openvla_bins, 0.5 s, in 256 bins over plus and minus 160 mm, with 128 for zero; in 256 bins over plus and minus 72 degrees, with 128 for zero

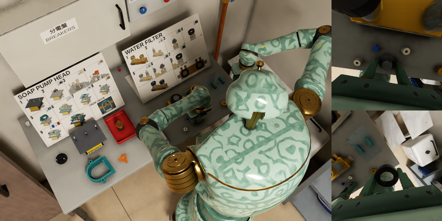R 356 -140 1610, 3 48 88, 98 -18 7, 56. L 154 39 1651, 2 47 88, 87 -44 21, 46. Base. Camera 1502, -2 -47 -88

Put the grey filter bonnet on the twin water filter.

128 128 128 128 128 128 107 128 128 128 128 128 128 0 128 128 128
